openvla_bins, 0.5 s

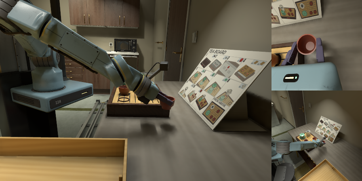R 108 37 533, 85 49 20, 7 28 -96, 51. Base. Camera 1098, 3 -96 -28

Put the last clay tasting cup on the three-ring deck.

65 104 170 131 63 108 148 128 128 128
